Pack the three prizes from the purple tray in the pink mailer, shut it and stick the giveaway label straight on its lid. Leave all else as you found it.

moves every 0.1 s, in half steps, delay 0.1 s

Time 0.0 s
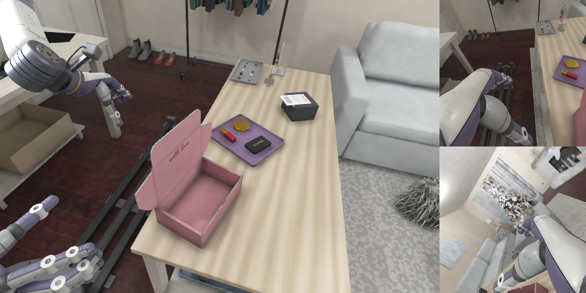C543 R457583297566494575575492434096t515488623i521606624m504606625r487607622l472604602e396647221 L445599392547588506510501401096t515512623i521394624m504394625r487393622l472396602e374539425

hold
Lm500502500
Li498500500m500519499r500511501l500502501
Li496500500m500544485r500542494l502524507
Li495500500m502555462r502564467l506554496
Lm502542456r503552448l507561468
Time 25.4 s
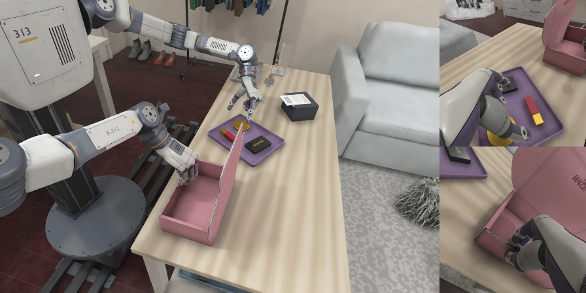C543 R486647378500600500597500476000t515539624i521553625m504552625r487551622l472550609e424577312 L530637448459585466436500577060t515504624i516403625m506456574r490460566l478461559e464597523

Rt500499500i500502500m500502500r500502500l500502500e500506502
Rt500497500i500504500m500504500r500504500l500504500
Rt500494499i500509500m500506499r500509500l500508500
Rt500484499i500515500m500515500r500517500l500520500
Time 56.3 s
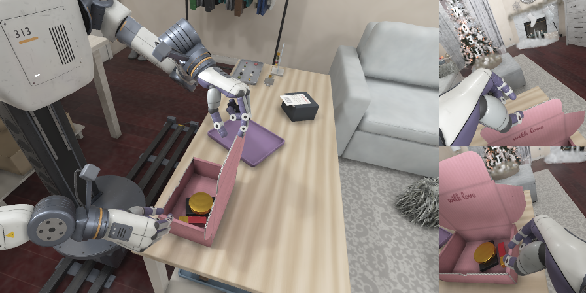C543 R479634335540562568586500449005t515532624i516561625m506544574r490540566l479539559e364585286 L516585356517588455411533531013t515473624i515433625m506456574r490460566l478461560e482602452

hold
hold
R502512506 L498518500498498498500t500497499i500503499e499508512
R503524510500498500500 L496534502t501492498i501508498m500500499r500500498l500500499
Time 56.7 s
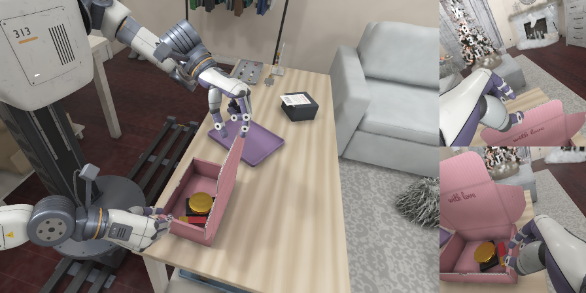C543 R479633335540562568586500449005t515532624i516561625m506544574r490540566l479539559e364585286 L516585356518587455411534531014t515474624i515433626m506456574r490460566l478461560e482602452

R503532512 L498542502498498498500t500496499i500504499m499500500r500500499
R503530510 L500538500t500493499i501507499m500500498r500500498l501500498
R501526510 L500534500t500500501i500500501m500500501r500500501l501500500
R502518506 L500526500t500503501i500498501
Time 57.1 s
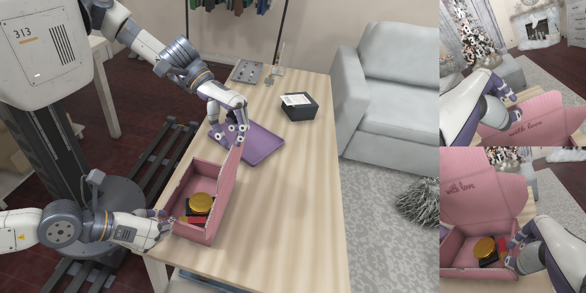C543 R479640337540562568586500450005t515532624i516561625m506544574r490540566l479539559e365589287 L516593356519586454411535529003t515467623i516440624m506457573r490460565l479461558e480606455

R502510504 L498514500t500497499i500503499m500499500r500499500
R500506502 L500506500t499502500i499499500m500500501r500500501l500500501
Lt500495499i500505499m500500499r500500499l500500499
Ri499502500 Lt500499501i500501501m500500501r500500501l500500501
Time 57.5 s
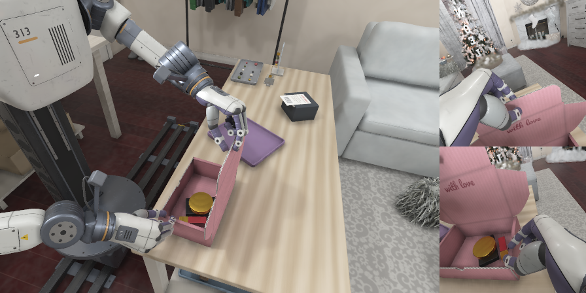C543 R480641338540561568586500450005t515532624i516560625m506544574r490540566l479539559e365591288 L516596356519586453411535529004t515467623i516440625m506456574r490460566l479461559e479608456

Li500502501
Ri499503501 Lt500499501i500502501l500500501
Lt500497500i501504500
Lt500496500i501505500
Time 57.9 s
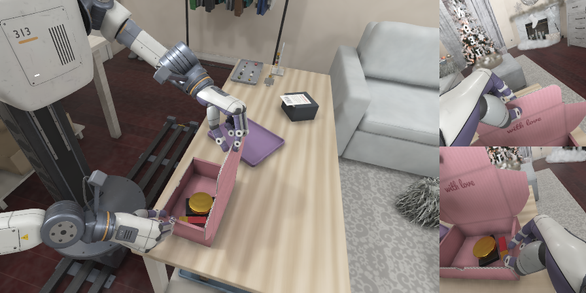C543 R480641338540561568586499450005t515532624i516560625m506544574r490540566l479539559e365591288 L516596356519586454411535529001t515465624i516442626m506456574r490460566l479461560e479608456

Ri499503501 Lt500496500i501506500
Li500505500
Ri499504501 Lt500501500i500502499
Lt500494498i501508497m500500499r500500499l500500499
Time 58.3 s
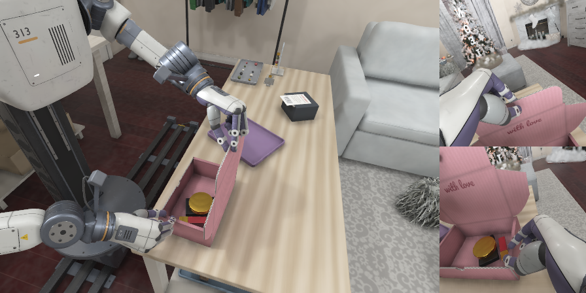C543 R480641338540561568586499450005t515532624i516560625m506544574r490540566l479539559e365591288 L516595356519586453411535529000t515462625i516446626m506456574r490460566l479461560e479608456

Lt501487495i502513494m500500497r500500497l501500497
Lt501483493i503516493
Ri499505500 Lm500500497r500500497l501499497
Lm500500497r500500497l501500497
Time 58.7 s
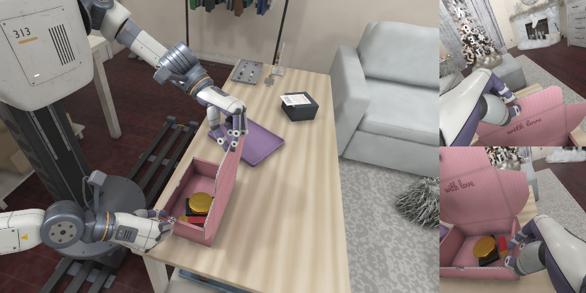C543 R480641338540561568586499450005t515532624i516560625m506544574r490540566l479539559e365591288 L516596356519586454411535529000t516461623i517448625m506456572r490460564l479461557e479608456

Ri498505501 Lm500500497r500500497
Li503516493m500500497r500500497l500500498
hold
Lm500500497r500499497l500500498
hold
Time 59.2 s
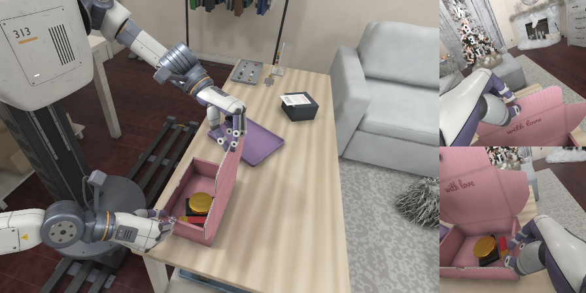C543 R480641338540561568586499450005t515532624i515561625m506544574r490540566l479539559e365591288 L516596356519586454411535529000t516461623i517448625m506456567r490460559l479461554e479608456

Lm500500497r500499498l500499498
Ri498505501 L502498500
Lm500499497r499499498
hold
Lr499499499l500499499
Ri498506501
L496500502498500492500
L486502505495500478500
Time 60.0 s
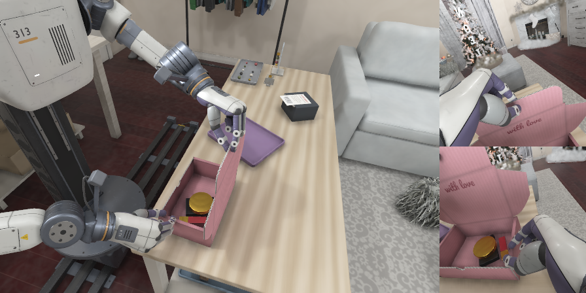C543 R480641338540561568586499450005t515532624i515561625m506544574r490540566l479539559e365591288 L516596356519586454411535529000t516461623i517448625m506455563r490458556l478459551e479608456

L477504509490500469500
L471506510488500465500
L471508510488500465500
L470512508488500465500e474532534
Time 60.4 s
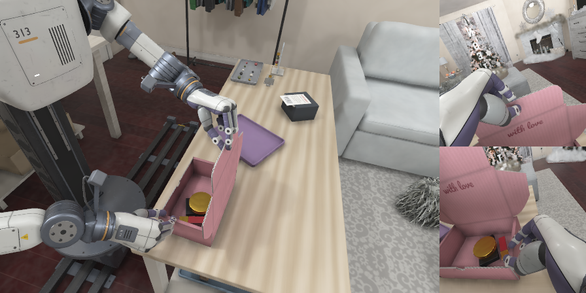C543 R480641338540561568586499450005t515532624i515562625m506544574r490540566l479539559e365591288 L513596358535578449419553526000t516461623i517448625m506455563r490458556l478459551e476614461

L470516508488500465500
L470524508490500465500
L472530508490500467500
L476538507490500469500t501487496r500499499
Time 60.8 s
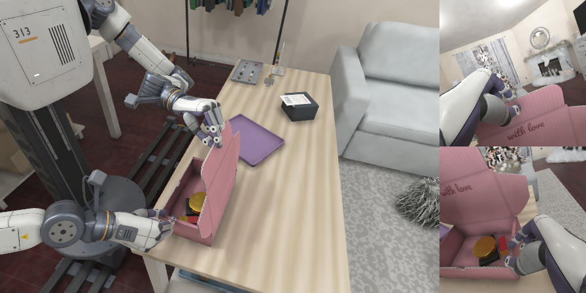C543 R480641338540561568586499450006t515532624i515562625m506544574r490540566l479539559e365591288 L507597360553563443436574521000t516460623i517446626m506455563r490458556l478459551e470621468

Ri499504501 L482546505490500473500t500494498i501510497r500499500e462532528
L488554503495498476500t500501501i500501500r500501500e465526524
Ri499503501 L494558500497498484500t499505500i500500499r500501500
L498556498497500490500t499507501i500499499
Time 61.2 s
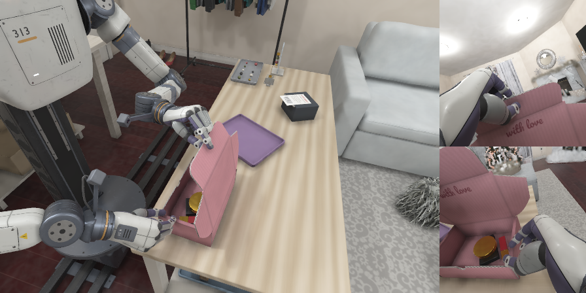C543 R479640338540561568586499450006t515532624i515563626m506544574r490540566l479539559e365591288 L502602361565546439452587515000t517457622i516442627m506455563r490457556l478459551e462627474

Ri499503501 L500556498t499510501i499494499m500500502r500501502l500501501
Ri499503500 L502554498i499498497m500503504r500501503l501503503
Ri499503500 L504550498t499506501m500500505r500501508l501502505
Ri499503500 L510548495i500506497m500502505r500501508
